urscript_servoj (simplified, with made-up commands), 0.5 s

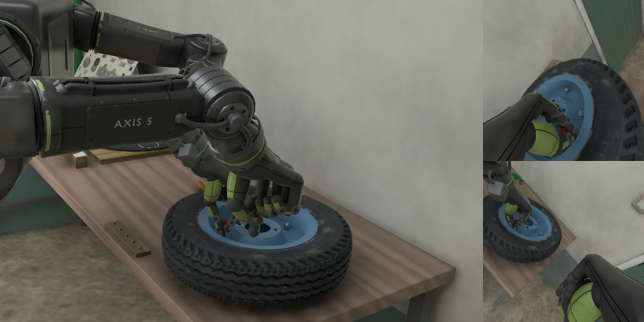R joints 122 85 -121 112 106 -55 -23, 421 -336 244, 1 0 -100, 70 71 0, 0, tips 21 44 81, 18 48 125, 6 44 75, -10 40 66, -22 39 60. L joints 80 6 -103 109 42 -96 115, 401 -52 112, 0 0 -100, -99 -14 0, 0, tips 19 -39 124, 24 -52 125, 6 -56 125, -9 -40 59, -21 -40 53. Torso joints 467. Base. Camera 325 -1059 607, 9 93 -34, 99 -7 7
right: servoj([2.1355, 1.4761, -2.1196, 1.9618, 1.8526, -0.9522, -0.4005])
right: rq_move(255)
right: set_thumb([0.021, 0.044, 0.081])
right: set_index([0.018, 0.048, 0.125])
right: set_middle([0.006, 0.044, 0.075])
right: set_ring([-0.010, 0.040, 0.066])
right: set_little([-0.022, 0.039, 0.060])
left: servoj([1.3890, 0.1054, -1.8021, 1.9027, 0.7254, -1.6684, 2.0023])
left: rq_move(255)
left: set_thumb([0.019, -0.039, 0.124])
left: set_index([0.024, -0.052, 0.125])
left: set_middle([0.006, -0.056, 0.125])
left: set_ring([-0.009, -0.040, 0.059])
left: set_little([-0.021, -0.040, 0.053])
set_torso([0.467])
set_base([0.000, 0.000, 0.0000])

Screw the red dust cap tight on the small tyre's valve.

right: servoj([2.1344, 1.4772, -2.1203, 1.9599, 1.8536, -0.9516, -0.4039])
right: set_thumb([0.022, 0.044, 0.081])
right: set_middle([0.006, 0.043, 0.075])
right: set_ring([-0.009, 0.040, 0.066])
right: set_little([-0.022, 0.039, 0.059])
left: servoj([1.5621, 0.3617, -1.9678, 1.9667, 0.8064, -0.8095, 1.0981])
left: set_thumb([0.013, -0.053, 0.118])
left: set_index([0.022, -0.046, 0.123])
left: set_middle([0.006, -0.047, 0.121])
left: set_ring([-0.010, -0.042, 0.056])
left: set_little([-0.021, -0.041, 0.051])
